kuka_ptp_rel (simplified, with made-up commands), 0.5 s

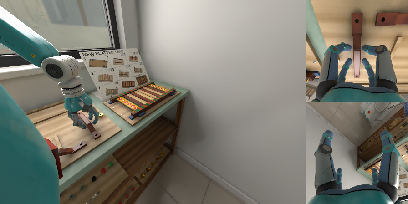R joints 93 30 -51 85 94 -113 -14, 444 -61 395, 0 0 -100, 0 100 0, 126, tips 0 -73 123, 72 0 123, 0 72 123, -72 0 123. L joints 5 101 -55 129 -118 45 -89, 195 470 41, -1 0 -100, -70 -71 1, 39, tips 0 26 123, 27 0 123, 0 -27 123, -27 0 123. Torso joints 534. Base. Head 42 32. Camera 143 60 330, 63 57 -53, 67 -74 0

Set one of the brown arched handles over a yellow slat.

L: GRIP(25.9)
L: SET_thumb({thumb_x 0.0, thumb_y -3.0, thumb_z 0.4})
L: SET_index({index_x -4.6, index_y 0.0, index_z -0.5})
L: SET_middle({middle_x 0.0, middle_y 6.5, middle_z 0.1})
L: SET_ring({ring_x 7.6, ring_y 0.0, ring_z 0.1})
